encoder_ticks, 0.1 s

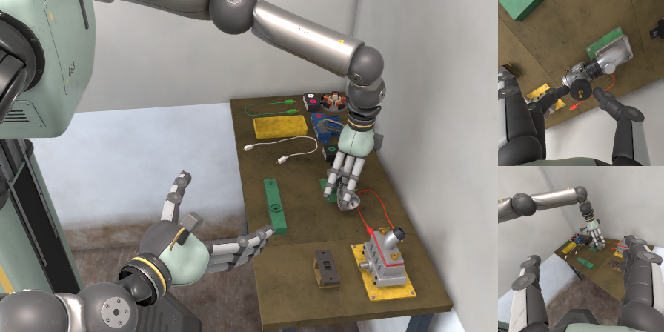R joints -39 40 48 131 -57 34 158, 384 -281 1081, 54 83 -14, 76 -55 -35, 126, tips 0 -75 145, 23 74 147, 0 74 147, -23 74 147. L joints 82 -9 -123 22 -69 26 6, 678 78 833, 0 0 -100, 52 85 -1, 36, tips 0 28 145, 23 -99 133, 0 -26 146, -23 -100 131. Torso joints 762. Camera 419 -775 1575, 1 77 -64, 100 -2 -1
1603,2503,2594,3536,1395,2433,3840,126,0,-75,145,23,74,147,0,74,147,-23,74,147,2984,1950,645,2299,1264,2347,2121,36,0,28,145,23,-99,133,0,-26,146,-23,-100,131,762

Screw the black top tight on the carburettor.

1603,2503,2595,3536,1395,2433,3840,126,0,-75,145,23,74,147,0,74,147,-23,74,147,2993,1957,622,2326,1282,2367,2056,17,0,23,145,23,-102,129,0,-21,146,-23,-103,129,762
